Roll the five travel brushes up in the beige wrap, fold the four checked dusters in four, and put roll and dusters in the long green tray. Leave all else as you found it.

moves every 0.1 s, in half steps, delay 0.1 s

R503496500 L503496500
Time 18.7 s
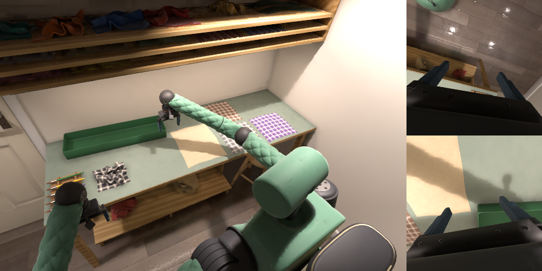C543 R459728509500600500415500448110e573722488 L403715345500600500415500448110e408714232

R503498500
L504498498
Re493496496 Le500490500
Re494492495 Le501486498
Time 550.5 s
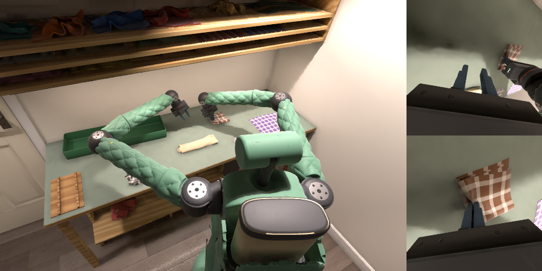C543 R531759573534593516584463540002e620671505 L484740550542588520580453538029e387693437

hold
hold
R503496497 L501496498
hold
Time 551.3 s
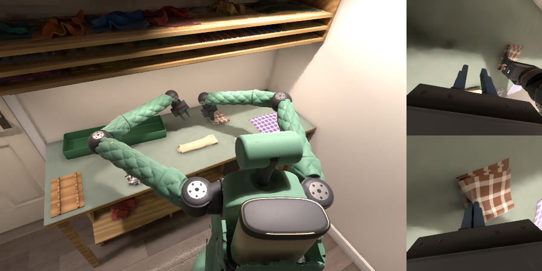C543 R531759573534593516584463540002e620671505 L484740551542588520580453538029e387693437

R501496498500500500507 L497488495497500510500
R500494497500500500511 L492486493493500515505e516480524
L492484493491500516500
R498488496499500502508 L494486495494500513500
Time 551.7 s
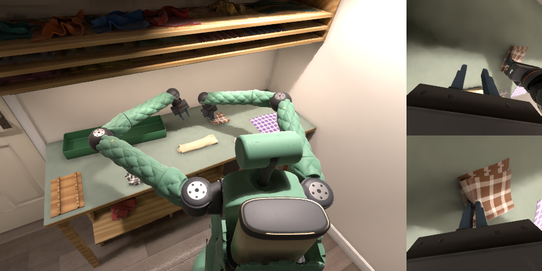C543 R531759573534593516584463540008e619671505 L482738550535592516583461539034e388690438

R495478493498500506500
R492468493496500507500
R491462492496500507500
R494456495494500513507
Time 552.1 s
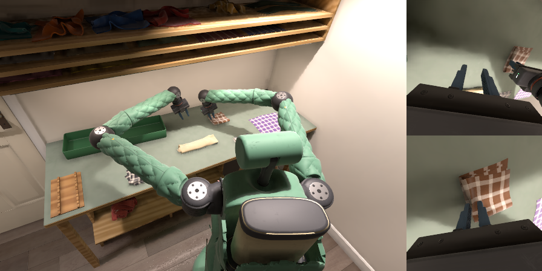C543 R529754572530594514585467541016e621670504 L481738550531594515585466540034e389688440

R506452500489500522500e530508502
R517452504487500528505e544514504 L504496498
R528450511487500531500e554522504
R534460513488504526503e550526503 L504496498499496502500
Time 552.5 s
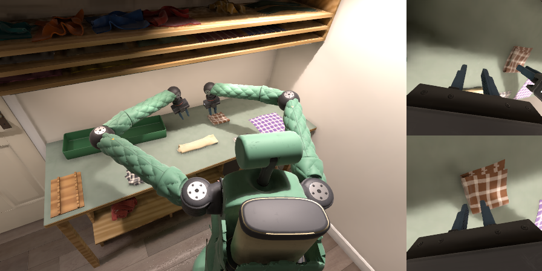C543 R531744573513599506589485542028e630669504 L482738550531594515585466540034e389688440

R539472515490510521500e543526502 L504496498496490505500
R533486510494510513500e523522504 L504496498496490505500
R517494504498506506500
hold
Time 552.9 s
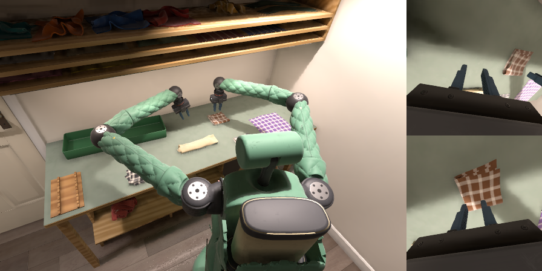C543 R538740576500600500593500538031e642671504 L482738550528595514583469546034e390687441

hold
hold
hold
hold
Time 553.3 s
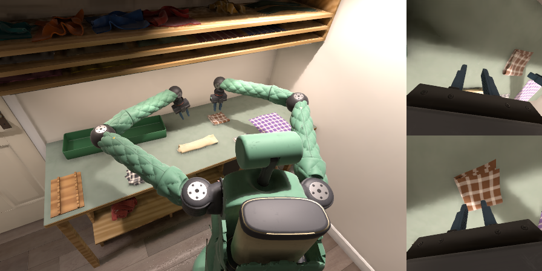C543 R538740576500600500593500537031e642671504 L482738550528595514583468546034e390687441

L504496498
L504496498
hold
hold
R531494500500512500500 L523496501497488503500
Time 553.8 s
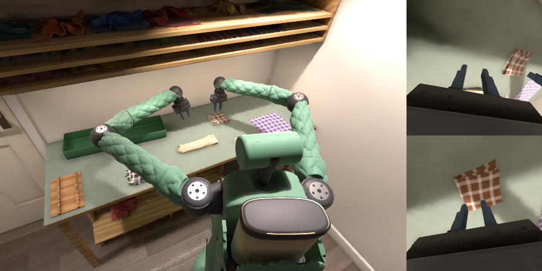C543 R538740576500600500593500537031e642671504 L482737550528595514583468546034e390687441

R563492504500524500500 L546496502493476508500
R584490506499528502500e548504493 L566494503489472509500
R591492502500528500503e553500490 L578494504489472509500
R595492497500528500500e563500485 L593494506492472509500
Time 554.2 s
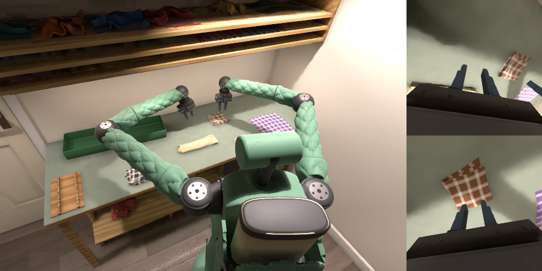C543 R546739577500600500596500526031e652670502 L489737550523596514578473556034e395684448

R595494494500528500500e564504484 L598494505491474508500
R597492494500528500500e567506481 L605494506491474508500
R596494493500526500500e561506481 L607494507492474509500e587476583
R594496491500524500500e557506480 L605494506492474509500e590480580
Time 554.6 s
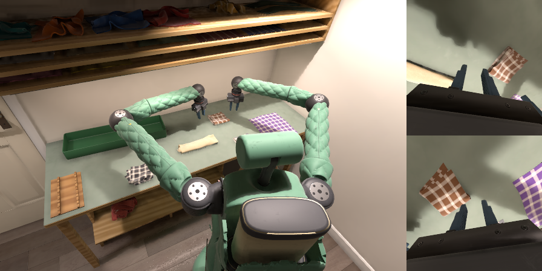C543 R570738576500600500600500502034e669668497 L512737552513599510564484575034e409678463

R592496492498524499500e555506479 L605494506492476506500e594486575
R592496492498526499500e552508479 L605496506492476506500e599486572
R587494490500526500503e551508478 L604496505491474508500e605486569
R585494493500526500500e548510478 L602494503491472508500e607490563
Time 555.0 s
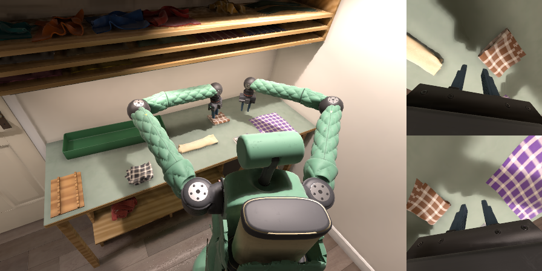C543 R590738574500600500599500483034e684667490 L535737554506600505549493587034e428672478

R579498494500526500500e540512481 L595494503493474508500e601496555
R572498496500526500500e536512483 L590498503496476505500e593500548
R564498497500522500500e526512488 L580500502499478502500e580506539
R537498497498514499500 L547500501e550510525
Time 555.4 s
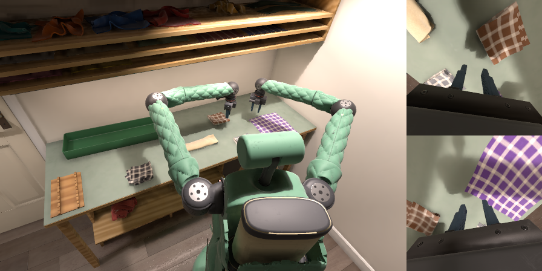C543 R608738573499600500593501463037e696667483 L557736555499600500531500595034e449668489

L513498500501496498500
R494496498501500498500 L496496499
hold
hold
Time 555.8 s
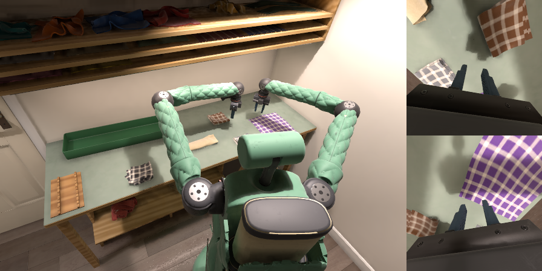C543 R612738573500600500591500458037e699667481 L563737555500600500525500597034e454668491

hold
hold
L496498499
R494496498 L491498498
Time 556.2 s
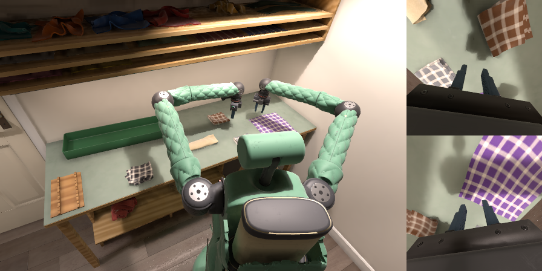C543 R613738573500600500591500458037e699667481 L564737555500600500525500597034e454668491

hold
hold
hold
R528502498500510500500 L537502500500490500500
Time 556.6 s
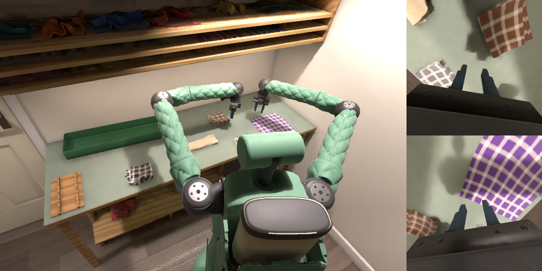C543 R612738573500600500591500458037e699667481 L562737555500600500525500597034e454668491

R555508497500520500500 L574508503500480500500e575514533
R566512496500522500500 L591512502500478500500e589510534
R562512495500522500500 L587514503500478500500e587514530
R561512497500522500500 L585518502500478500500e589520529
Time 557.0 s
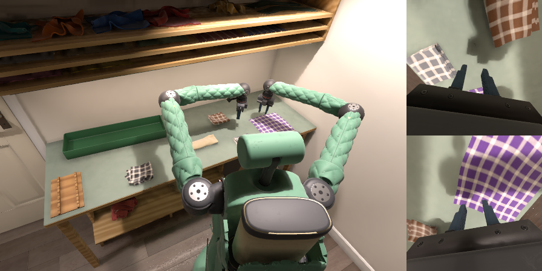C543 R622740573500600500585500448037e705669477 L576739556500600500514500599034e465668495

R555514497500522500500 L581518501501478498500e586522526
R555518497500524500500 L582520502501478498500e590524524
R555520497501522498500 L580522502500478500500e590528521
R552518497501522498500 L578520501500478500500e588526517
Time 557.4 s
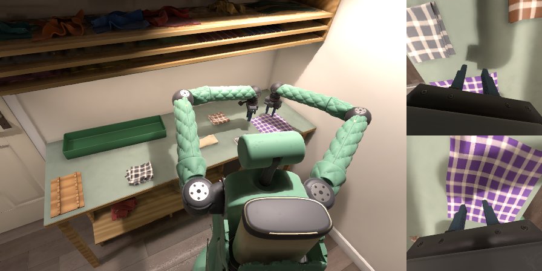C543 R635744573499600500575500434037e712671472 L595744556500600500497500600034e482670499

R549516498500522500500 L575518501501478498500e583526513
R548518496500522500500 L571518500501476498500e580528511
R544516495498522499500 L565518501501478498500e579528510
R541514495498522499500 L561518502501478498500
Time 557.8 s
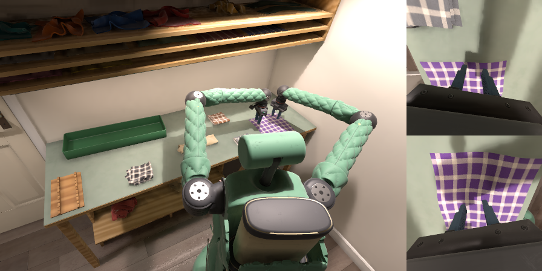C543 R647749572499600500563501422037e717673468 L612749557499600499479501598034e499673502

R537514497500522500500 L557516501501478498500
R534512497501524498500e503510500 L550512500502478501500
R528508498501522498500 L541508498502478501500
R513500498500512500500 L523502498
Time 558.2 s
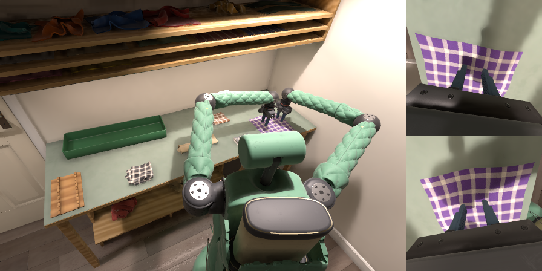C543 R655753572500600500550500413037e721675465 L624753557500600499465501594034e512676502

L506498500501496498500
hold
R498496499
hold
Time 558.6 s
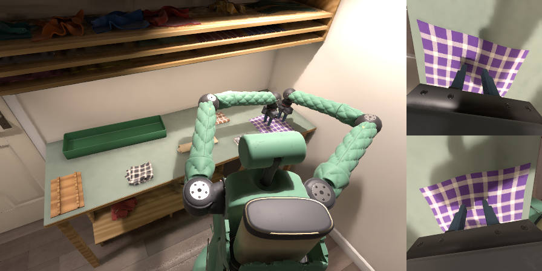C543 R658754572500600500543500410037e722675464 L628754558500600500457500590034e515677502

R500496497
hold
R498494496
hold
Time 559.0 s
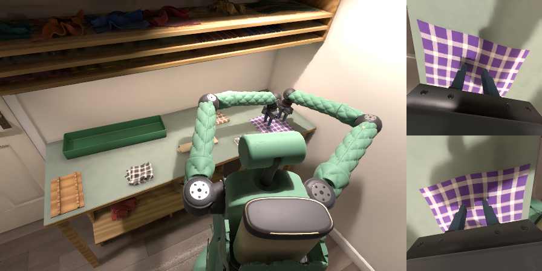C543 R658754572500600500543500410037e722675464 L628754558500600500457500590034e515677502

hold
hold
R498508499 L500508497
R498518499 L500520497e519526503
R498526499 L498526499e519526503
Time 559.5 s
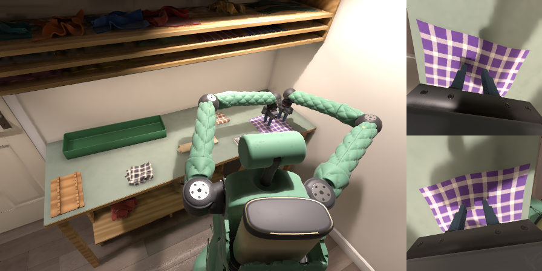C543 R658755572500600500543500410037e722675464 L628755558500600500457500590034e515678502

R500528497 L498526499e519528503
R500526497 L500524497
R498518499 L500520497
R497506497 L500508497
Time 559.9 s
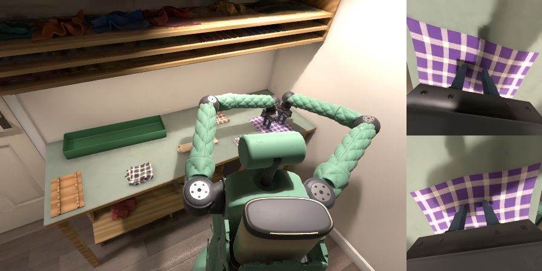C543 R658761572500600500543500410037e722678465 L628761558500600500457500590034e516680503

R497500497
R498500499500500500497 L498500499
L498500499500500500503
hold
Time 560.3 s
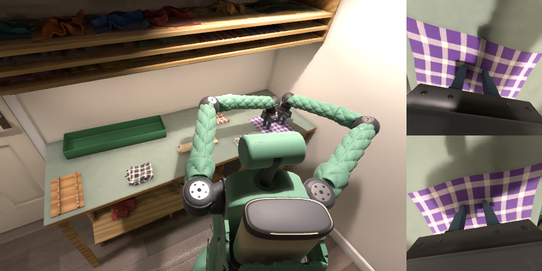C543 R658762572500600500543500410037e722679465 L628762558500600500457500590034e516681503

hold
hold
L498500499500500500497
hold
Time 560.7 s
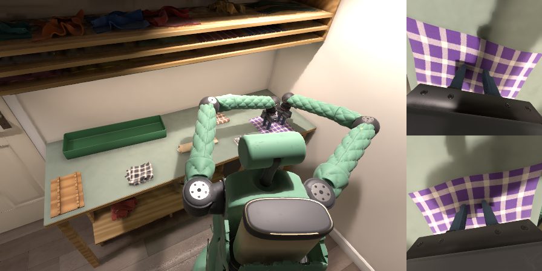C543 R658762572500600500543500410034e722679465 L628762558500600500457500590037e516681503

hold
R498500496500500500496 L498500499500500500496
hold
hold
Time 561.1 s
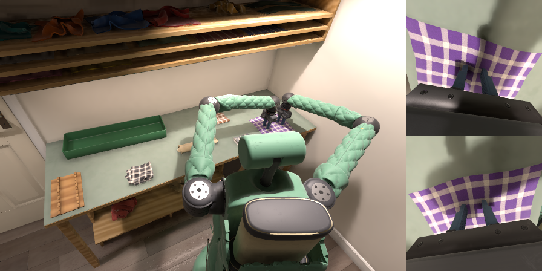C543 R658762572500600500543500410030e722679465 L628762558500600500457500590030e516682503

hold
R498500499500500500496 L497500497500500500496
hold
R498500499500500500497 L498500499500500500497
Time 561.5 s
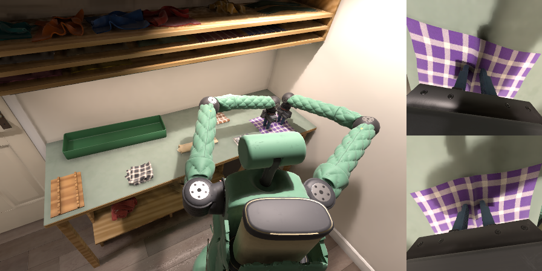C543 R658762572500600500543500410026e722679465 L628762558500600500457500590026e516682503

hold
hold
R498500496500500500497 L498500496500500500497
hold
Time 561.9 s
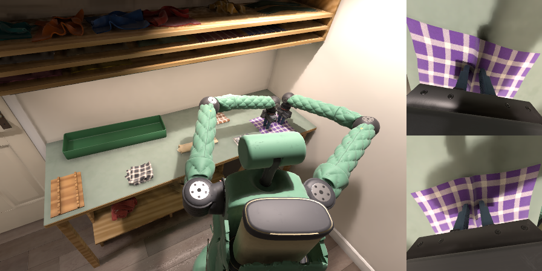C543 R658762572500600500543500410021e722679465 L628762558500600499457500590021e516682503

hold
R500500497500500500497 L498500499500500500497
hold
hold
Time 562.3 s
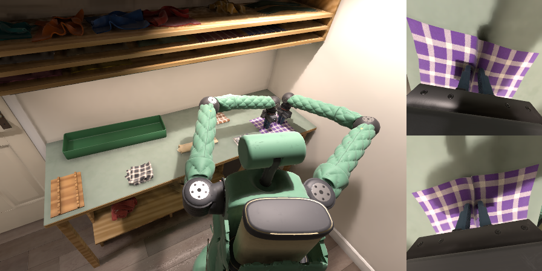C543 R658762572500600500543500410018e722679465 L628762558500600500457500590018e516682503

R498500499500500500496 L497500497500500500496
hold
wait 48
R498500496500500500496 L498500499500500500496
hold
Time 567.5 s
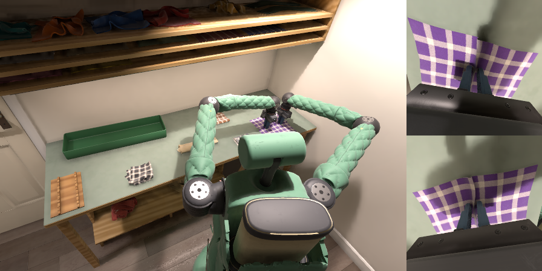C543 R658762572499600500543500410014e722679465 L628762558500600500457500590014e516682503

hold
L498500496500500500497
R498500499500500500497
L498500499500500500506
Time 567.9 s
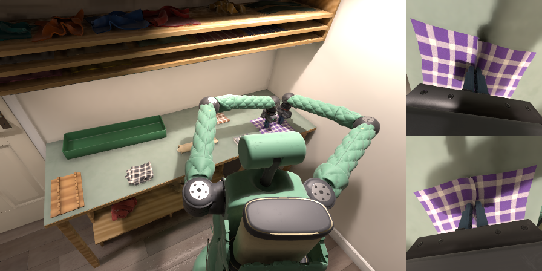C543 R658762572499600500543500410010e722679465 L628762558500600500457500590004e516682503

R498500499500500500506
hold
hold
R498500496501500498497
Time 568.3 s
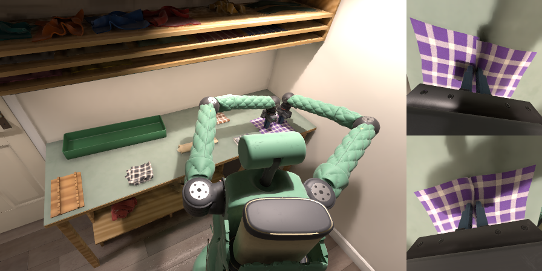C543 R658762572499600500543500410010e722679465 L629762558500600500457500590010e516682503

hold
hold
R500500497498500499505
hold
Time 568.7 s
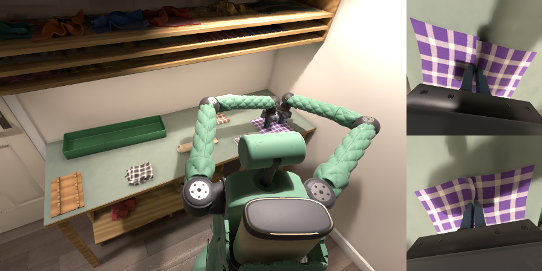C543 R658762572500600501543501410004e722679465 L629762558500600500457500590010e516682503

R498500499500500500500
hold
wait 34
R500500497500500500497 L497500497500500500497
hold
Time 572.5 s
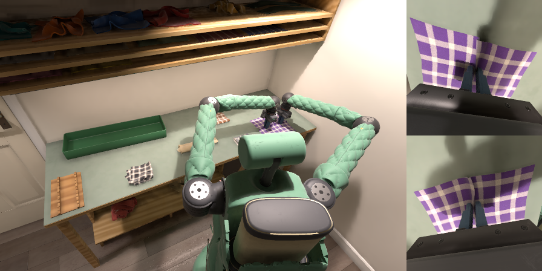C543 R658762572500600500543500410008e722679465 L629762558500600500457500590010e516682503

hold
R498500499500500500505 L498500499500500500504
R498500499500500500495 L498500499500500500495
hold
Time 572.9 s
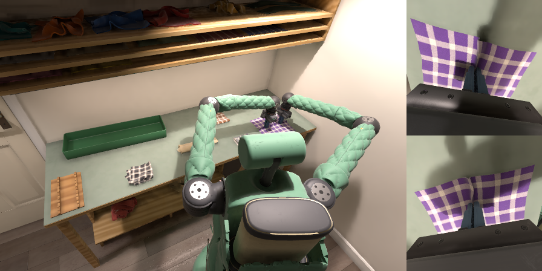C543 R658762572500600500543500410005e722679465 L628762558500600500457500590004e516682503

hold
L498500496
hold
hold
R498490496e488502514 L497488497
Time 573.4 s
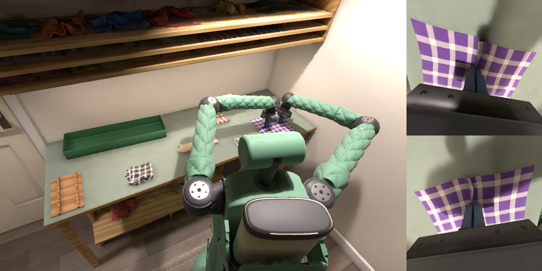C543 R658762572500600500543500410002e722679465 L628762558500600500457500590002e516682503

R497478497e488494511 L496476499
R496466499 L496466499
R493458499503500500500 L493460499503500500500
R487452502506500502500 L487452502507500504500e510476495
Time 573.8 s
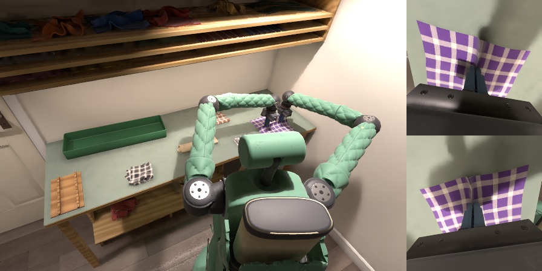C543 R658758572500600500543500410002e722677465 L628758558500600500457500590002e516680503

R484448507510500506500 L482446506510500506500
R479444509513500506500 L481444507513500506500
R477444509515500507500 L475444510515502507500
R471446509515496507500e497494500 L471448512516508506500
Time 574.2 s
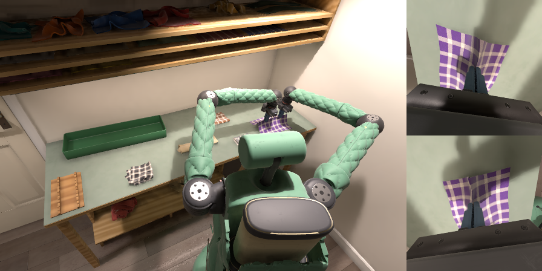C543 R654747574496600509543510410002e723674463 L624747560496600508458491590002e513671501

R470452511516490509500e497496500 L468452512518512507500e491470492
R466454513518484510500e499504502 L466454513519518508500e488468492
R467458511519482511500e502510501 L466458515520524507500e482472493
R468468510518482513500e504512498 L470468514519524506500
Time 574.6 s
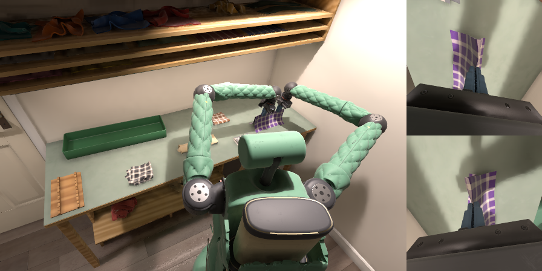C543 R648738576489598519548522415002e724672461 L618738563492598521467478592002e508661499

R471474509518480513500e504518501 L473474513519524506500
R476480506514476512500 L478482510517528504500
R482488503509474511500 L482488508514530499500
R483492504508474509500 L485490508513530498500
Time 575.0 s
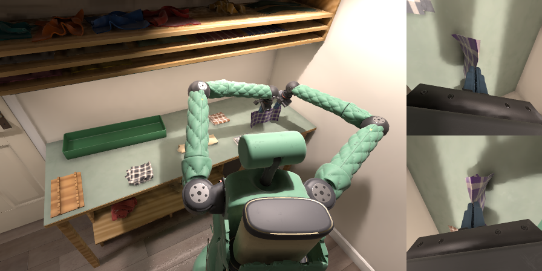C543 R642732579475593528560537429002e726674459 L613733566496593537489463592002e501655497

R483492504508474509500 L486490507513530498500
R486490501509474511500 L486492504513530498500
R486490498508474512500 L488492505513530498500e473512501
R487492500507474511500e495526512 L492492503513530500500
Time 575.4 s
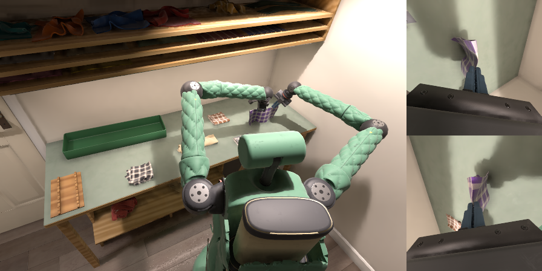C543 R639731580463589527569546445002e728679458 L610731568507589545509454588002e492655496

R489494501508474509500e493524515 L492492503513530500500
R487492500508474509500e493526515 L492494503513530498500
R489494498508474509500e493530515 L495496503513530498500
R489494498508472509500e489530519 L497494503510532498500
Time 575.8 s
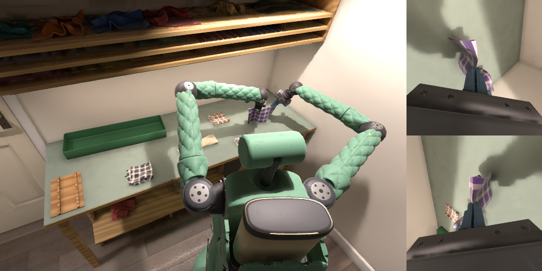C543 R636730580451584523575554462002e728683459 L609730569519584551529446579002e484655495

R490496497503470508500e486526520 L500494503508532497500
R490496497502470507500 L500496503507532495500
R490494497502468507500 L502498501504532495500
R491496495500468506500 L504496501504532495500
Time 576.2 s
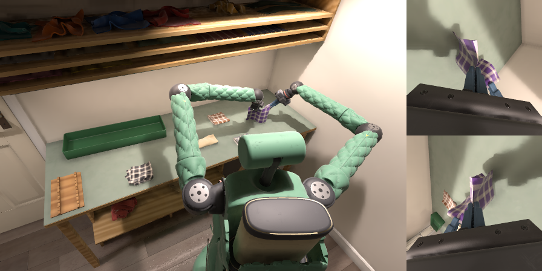C543 R634730580442580513578560481002e727687461 L609730570533581549545441567002e477659495

R491496495499468507500 L506496502504532495500
R491496495500468506500e467518538 L504498501504532495500
R492498493500468506500e467514535 L506496500505532494500
R490496494500468506500 L508498499505534494500
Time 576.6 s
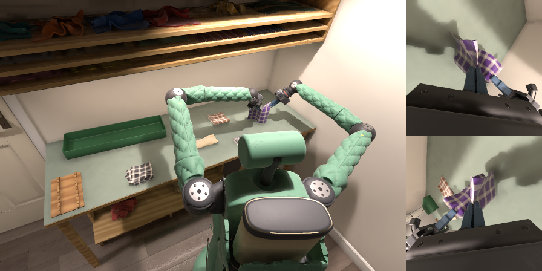C543 R632730580437577498577563501002e724691465 L611730571547578542558437552002e471666496

R491496495500468506500 L510498501504532495500
R490494494500468506500e459530541 L509496502504530495500e502554513
R487500491499470504500e458540540 L511498499504530495500e505556512
R481500489500476503500e462534536 L519498503503526497500e521554515
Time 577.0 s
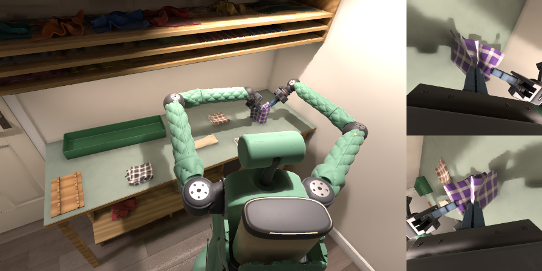C543 R631730579436575483572567519002e718694471 L613730572558575531566434535002e468675497

R474500488500482500500e464530533 L525500505501518498500
R484498491500490500500 L516498503500510500500
hold
hold
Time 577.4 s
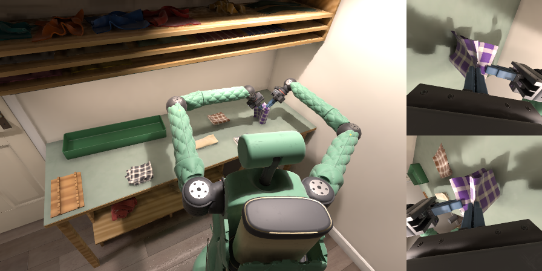C543 R627731577437574475569567527002e714699475 L617731573562575524570434527002e471681499

R497496497
L498496499
hold
hold
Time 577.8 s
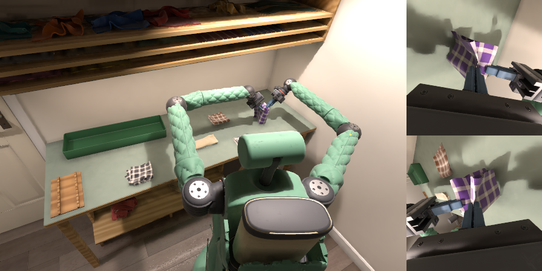C543 R627731577437574475569567527002e714699475 L617731573562575524570433527002e471681499

R497498500
hold
R497496497
hold
hold
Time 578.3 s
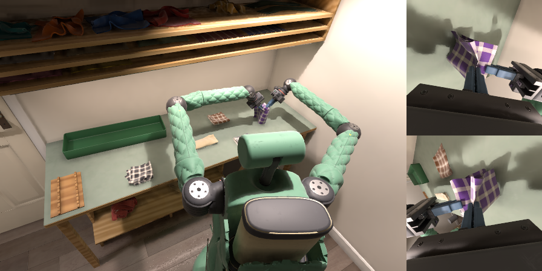C543 R627731577437574475569567527002e714699475 L617731573562575524570433527002e471681499

R488500492501500498500 L490502494501500498500
R478506489501500496500 L478506489503500497500
R469508487501500496500 L469510487501500496500
R466508484503500497500 L465512486501500496500
